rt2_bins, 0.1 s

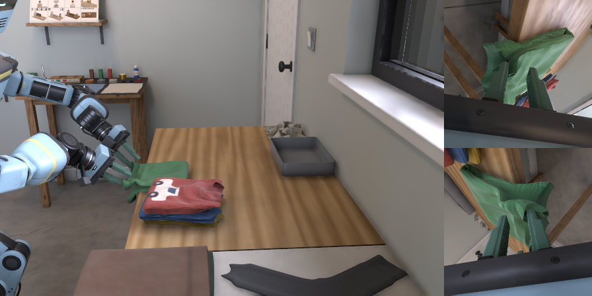R 572 -81 44, 70 37 -61, -66 1 -75, 27. L 582 57 41, 70 -35 -62, 67 1 74, 27. Base. Camera 819 -1295 602, 4 93 -36, 100 -5 0

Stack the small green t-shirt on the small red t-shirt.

0 128 128 127 128 128 128 209 127 128 127 128 128 128 209 128 128 128
